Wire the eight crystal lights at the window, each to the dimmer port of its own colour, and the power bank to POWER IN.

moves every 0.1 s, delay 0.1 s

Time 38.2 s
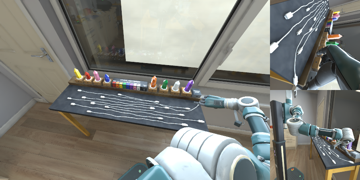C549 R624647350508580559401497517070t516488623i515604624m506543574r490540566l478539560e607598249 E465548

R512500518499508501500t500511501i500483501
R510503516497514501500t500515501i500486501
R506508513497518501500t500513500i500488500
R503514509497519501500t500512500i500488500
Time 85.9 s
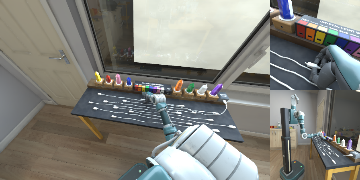C549 R520674375456589505515502599000t518535606i519558608m507544568r490540560l479539555e554637266 E465548

Rt503521486i505479485m500500497l500500498
Rt502517489i504482488m500500497r500501497l500501498
Rt501513493i503486492m500500497l500501498
R500501499t500509495i502490494m500500497
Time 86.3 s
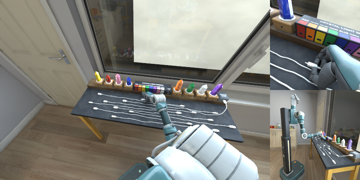C549 R520674375456589505515502599001t518535606i518558608m507544565r490541557l479540552e554637266 E465548

R500502499t501507496i502492495m500501498r500501499l500501499
R500503499t500505497i501493496l500501499
R500504499t500504498i501495497r499501499l500501499
R500505499i501495498r499502499
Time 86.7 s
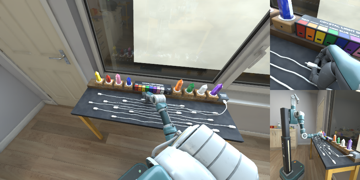C549 R520674375455589505515502599002t518534606i518557608m507545563r490541556l478541551e554637266 E465548

R500506498t500504499i501496498
R500499499i501496499m500500501r500501501l501500501
Rt499503500m500500502r500500502l501500502
Rt499503499r500499502
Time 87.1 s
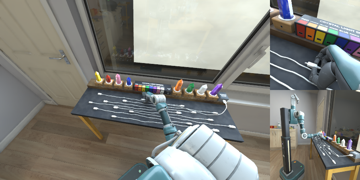C549 R520674375456589505515502599002t518534606i519557608m507545564r490543557l479541552e554637266 E465548

Ri500496498m500500502
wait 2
R499500498t500506498i501494497m500499501r500500501l500499501
Rt501513494i502488493
R499501498t502521488i504481487
Rt503524484i505478483m500501499r500501499l500501499
Rm500501498r500501498
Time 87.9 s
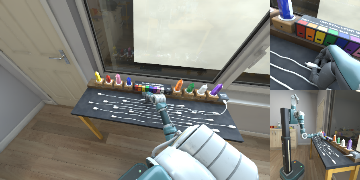C549 R520674375456589505516502599001t518535606i519557608m507544566r490542559l478541553e554638266 E465548

Rm500501498r500501497l500501498
Ri505477483m500500498
hold
hold
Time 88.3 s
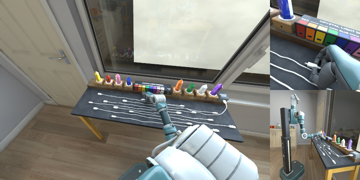C549 R520674375456589505516502599001t518535606i519558608m507545563r490543556l478542551e554638266 E465548

R500491499
R500480499500502500500
R500471500501508500500
R500470498500515500500e489503497
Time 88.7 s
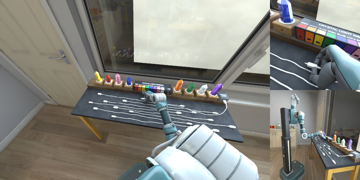C549 R520667375456589508522502597001t518535606i518557609m507545563r490543556l478542551e553638266 E465548

R501468497500519500500e491502498
R505468497500520500500e498500501
R513473497500520500500e502499501
R521480496500520500500e501500499
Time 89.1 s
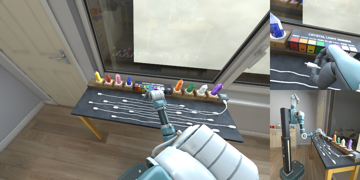C549 R524656374460590520549502587001t518535606i518557609m507545563r490543556l478542551e551638265 E465548

R527489494500520500500e507499496
R530495493500520500500e507500494
R532498493500520500500e507499495
R532500493500520500500e509498496
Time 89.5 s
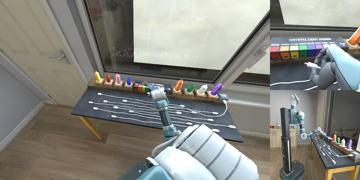C549 R535653373466590529569503573001t518535606i518557609m507545563r490543556l478542551e553638263 E465548

R531499494500520499500e506498498
R532499494500520499500e498500499
R531499494500520500500e492502500
R531500494500520500500e500500502
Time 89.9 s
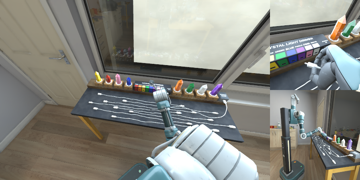C549 R550654371477590538588503548001t518535606i518557609m507545563r490543556l478542551e553638262 E465548

R531499494500520499500e508498505
R531499495500520499500e505498507
R529501495500520499500e496500508
R526502496500520500500e490501510
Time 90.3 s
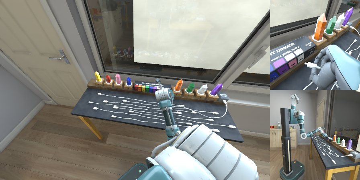C549 R561654370487590542597502525001t518535606i518557609m507545563r490543556l478542551e553638264 E465548

R522504498500520500500e488501512
R518506499500521499500e487500515
R512509502500521499500
R506512504500519499500
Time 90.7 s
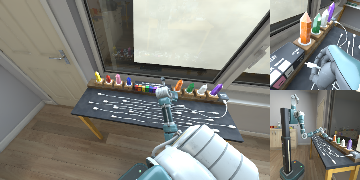C549 R569656370500590543600502496001t518535606i518557609m507545563r490543556l478542551e548638269 E465548

R503515505500513500500
R501514504500507500500
R501509502
hold
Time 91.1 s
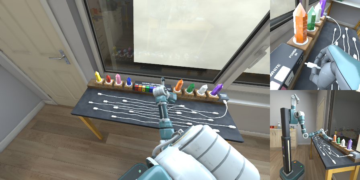C549 R570662371506590543599501483001t518535606i518557609m507545563r490543556l478542551e544638273 E465548

hold
hold
hold
R500499503500503500500
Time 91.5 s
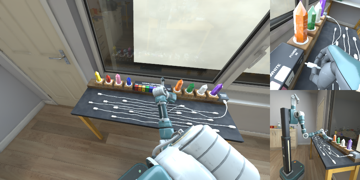C549 R570662372506590543599501483001t518535606i518557609m507545563r490543556l478542551e544638273 E465548

R500498506500507500500
R499498507
R500499504
R501499501
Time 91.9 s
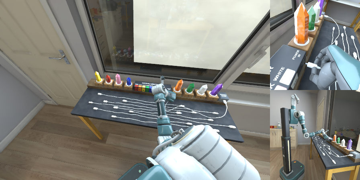C549 R571662374509590542597501477001t518535606i518557609m507545563r490543556l478542551e542637277 E465548

R501499501
R500499502
R500499502
R500499502
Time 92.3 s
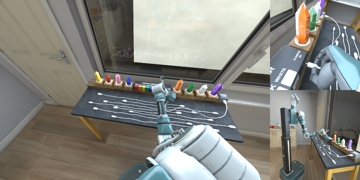C549 R571662375509590542597501477001t517535606i518558609m507545563r490543556l478542551e542637278 E465548

R500499503
hold
hold
hold
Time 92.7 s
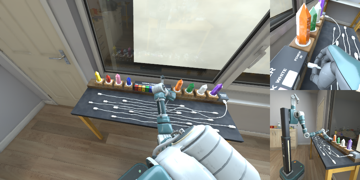C549 R571662376509590542597501477001t516535606i518558609m507545563r490543556l478542551e542637279 E465548

R499499502501501500500t505526482i506475479
R499499503501502500500t506527480i507473477
R499499504500502500500
R499499506500503500500
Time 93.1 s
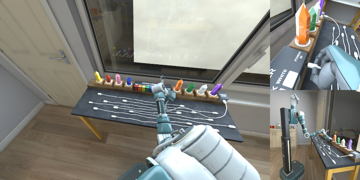C549 R571662376509590542597501475001t516536606i518558609m507545563r490543556l478542551e541637280 E465548

R499498506500503499500
R499498506501503499500
R500498507501502500500
R500499508501502500500
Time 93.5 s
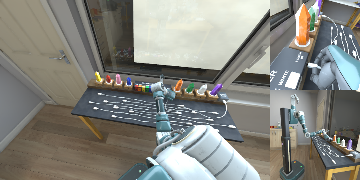C549 R571662378512590541596501470000t516536606i518558609m507545563r490543556l478542551e540636283 E465548

R500500506500502500500
hold
hold
hold
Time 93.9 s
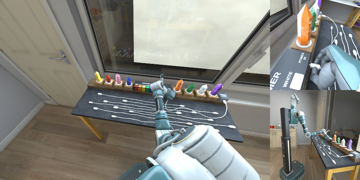C549 R571662378512590541595501469001t517536606i518558609m507545563r490543556l478542551e539635284 E465548

R499499500t503515491i504484490
R499499499t500501500i500499500
R499499498t500499500i500501500
R499500496t500498500i500502500
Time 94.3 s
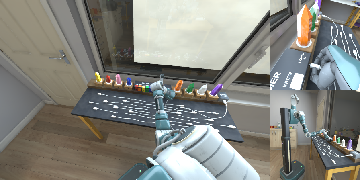C549 R571662378512590541595501469002t517535606i518559610m507545563r490543556l478542551e539635283 E465548

R499500493500498500500t500497500i500502500
R498501490500497500500t500497500i500503500
R498501488500495500500t500495500i499505499m500499504r500498503l501498502
R497501489501493501500t501497500i500503499m500500506r500497504l500499503e509504485
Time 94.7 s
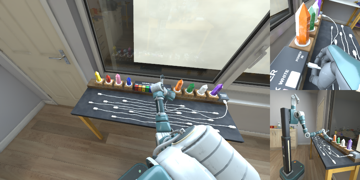C549 R570662374510590542597501474009t517530606i518563609m507544565r490542558l478540552e540637279 E465548

R498501489501492501500t501499500m500500506r500498506l501498506e514503484
R499501490500493500500i500500499m500500506e516502486
R499500493500496500500m500499505l500500503e511501492
R499500497500498500500r500500502l500500502
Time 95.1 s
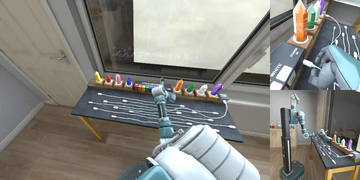C549 R569663372507590543598502482009t518530606i518564608m507544572r490540563l478539557e545638274 E465548

Rr500500502
Rr500500502
Rr500500502l501500501
R499499500t500505500i501495500
R499501502
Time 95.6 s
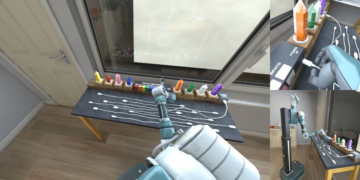C549 R569663372506590543598502482007t518531606i518563608m507543574r490540566l479539559e545638274 E465548

R499501502i501495500
R500501501i500496500
Rt500501500
Rt500501500
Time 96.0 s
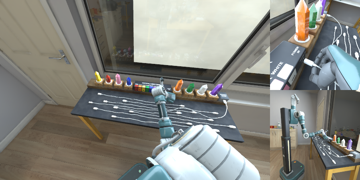C549 R569664373506590543598502482000t518535606i518557608m507543574r490540566l479539559e545638274 E465548

R500499499t500499500
R501498501t500504497i501494497m500500499r500500499l500500499
R501498502t501510494i502489493m500500497r500500497l500500497
R501498503t502514492i503486491
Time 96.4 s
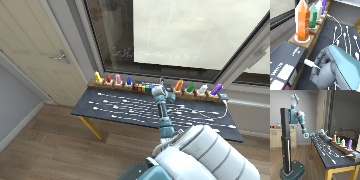C549 R570663373506590543598502482000t517535606i518556608m507543572r490540565l479539558e545637275 E465548

R501498503t502513493i503487492m500500497r500500497l501500497
Rm500500497r500500497l501501498
Rt503512494i503488493m500500497l501501498
Rt503511494m500500497r500500497l500500498
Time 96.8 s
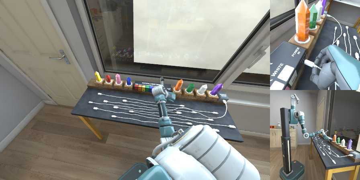C549 R570663374506590542598502482000t516535606i518556608m507543568r490540561l479540555e545637276 E465548

Ri503489494m500500497l500500498
Rt503510495i502490494m500500497r500501497l500500498
R499499500m500500497l500501498
R498500497t502510495m500501498
R498500494i502490494r499501499l500501499
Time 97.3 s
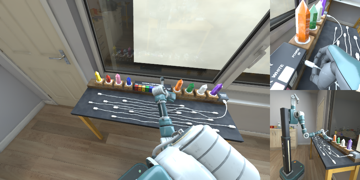C549 R570663373506590543598502482000t517535606i518556608m507544564r490541557l479541552e545637275 E465548

Ri502491495m500501499l500501499
R501498500r500501499
R502498503t501508496r500501499
R502497505t501505498
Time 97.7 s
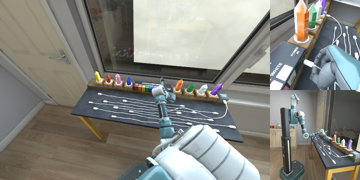C549 R570663373506590542598502482000t517538604i519556608m507545563r490542557l478542551e545638275 E465548

R501497507i501492496r500501499
R500498508
R500498509
Rt503503500
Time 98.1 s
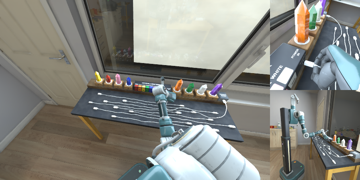C549 R571663375506590542598502481000t515539603i519556608m507545563r490543556l478542551e545637277 E465548

R499498508i501493496
Rt503502500
Ri501493497
Ri501494497
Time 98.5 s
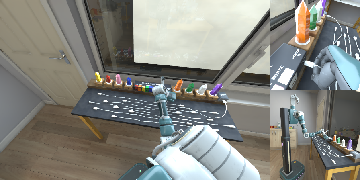C549 R571663375506590542598502481000t515538604i519556608m507545563r490543556l478542551e545637277 E465548

hold
R498498506t503502500
R497498508
R496498510
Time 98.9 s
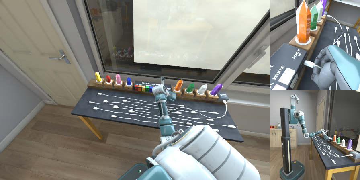C549 R570663376506590542598502481000t515538604i519556608m507545563r490543556l478542551e545637278 E465548

R497498512
R498497512
Rt504503500i502492496
Rt505504500i502491495
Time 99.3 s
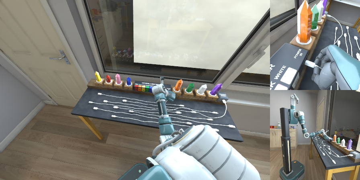C549 R570663377506590542598502481000t512538603i518557609m507545563r490543556l478542551e545637279 E465548

R498497509
Ri501490495
R498497508
R498497506t506503501i501493496m500500502r500499502l500499501
R498498503t506500502i501498497m500499506r500499504l501497503
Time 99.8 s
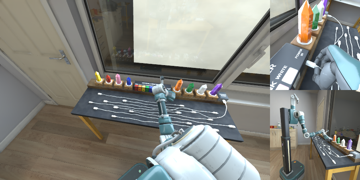C549 R570663377506590543598502481000t512538603i518557609m507545563r490542556l478541551e545637279 E465548

R497498501t505497503i500501498m499501508r500498508l501498507
R497498498t506496504i500502499m499499509l500499505
R497493498t506496504m500500505l500500503
R498488497t507496504i500499499m500499503r500500502l500500502
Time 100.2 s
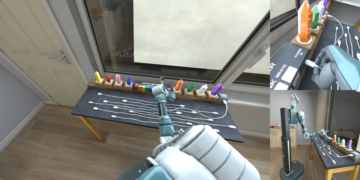C549 R570663375506590543598502482002t516535606i518561609m506543573r490540564l478539557e544637276 E465548

R499484497t503498501m500500501r500500502
R499484494t500500499l500500502
R499488495t498501499e504499501
hold
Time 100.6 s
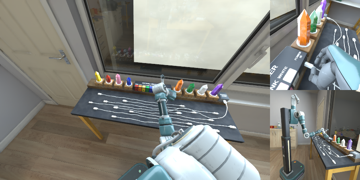C549 R569657374506590543598502482003t518534606i518560608m506543574r490540566l478539559e545637276 E465548

hold
hold
hold
R497490494500499500500t500494500i499506500
R491482490500498500500t500493501
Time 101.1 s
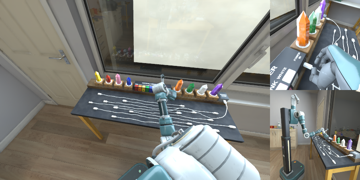C549 R569657374506590543598502482002t517534606i518560608m506543574r490540566l478539560e545637276 E465548

R475482492500493500500t500495500
R459489498500488500500t500498500
R448495503500485500500e494501498
R444498506501484500500e504499502
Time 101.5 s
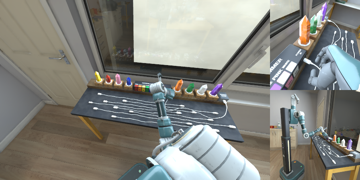C549 R555651372500590543600502496011t517528607i517566608m506543574r490540566l478539560e543638275 E465548

R444500506501484501500e503498505
R444501506500484501500e494499506
R442500507500484501500e486500507
R442499508500484500500e487499510
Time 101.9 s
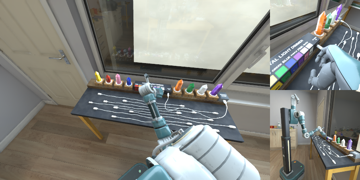C549 R535651375492590543599502516011t517528607i517566608m506543574r490540566l478539560e541637277 E465548

R443499508501484501500e493497514
R444500508501484501500e496495517
R444500508500484501500e491495516
R443500508500484500500e483495515
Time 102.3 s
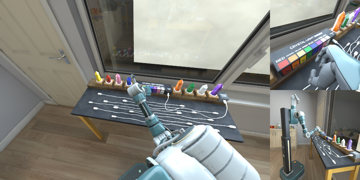C549 R512651378482590540593502537011t517528607i517566608m506543574r490540566l478539560e538636283 E465548

R442499508501484500500e481494515
R442500508501484500500e486492519
R444499508500485501500e489490522
R445499508500485501500e484490521
